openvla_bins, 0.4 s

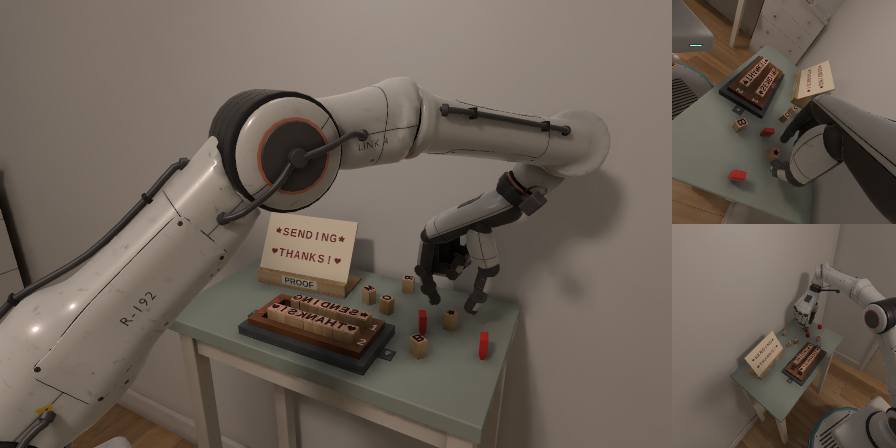R 193 123 721, 3 95 32, -84 -15 52, 22, tips 21 36 176, 22 97 178, 9 62 105, -14 57 94, -30 56 85. Base. Camera 1238, -3 -94 -33

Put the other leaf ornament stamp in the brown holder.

127 132 132 129 131 128 30 128 131 128 128 125 128 128 128 126 128 128 127 128 128 127 128 128 128
